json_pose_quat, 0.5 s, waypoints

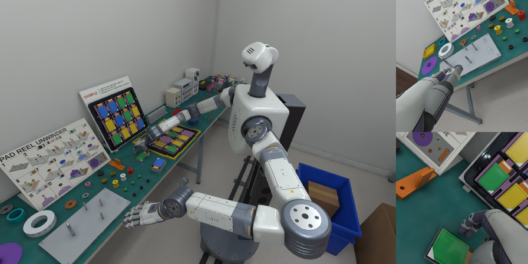R 645 -161 24, 0 -2 -100, 92 -40 1, 68, tips 15 5 124, 24 88 125, 6 89 125, -10 40 66, -22 39 60. L 460 400 172, 0 0 -100, -97 26 0, 29, tips 56 -104 74, 27 -144 97, 4 -153 102, -18 -145 97, -40 -124 84. Base. Camera 347 797 854, -5 -83 -55, -100 2 6
{"right": {"position": [0.645, -0.161, 0.024], "rotation": [0.009, 0.836, 0.548, -0.006], "gripper": 0.068, "thumb": [0.015, 0.005, 0.124], "index": [0.024, 0.088, 0.125], "middle": [0.006, 0.089, 0.125], "ring": [-0.010, 0.040, 0.066], "little": [-0.022, 0.039, 0.060]}, "left": {"position": [0.460, 0.400, 0.172], "rotation": [0.002, -0.609, 0.793, -0.001], "gripper": 0.029, "thumb": [0.056, -0.104, 0.074], "index": [0.027, -0.144, 0.097], "middle": [0.004, -0.153, 0.102], "ring": [-0.018, -0.145, 0.097], "little": [-0.040, -0.124, 0.084]}, "base": [0.000, 0.000, 0.000]}

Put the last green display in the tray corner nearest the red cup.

{"right": {"position": [0.645, -0.161, 0.011], "rotation": [0.009, 0.836, 0.548, -0.005], "gripper": 0.062, "thumb": [0.015, 0.012, 0.124], "index": [0.024, 0.083, 0.125], "middle": [0.006, 0.084, 0.125], "little": [-0.021, 0.039, 0.060]}, "left": {"ring": [-0.017, -0.144, 0.098], "little": [-0.040, -0.125, 0.084]}}
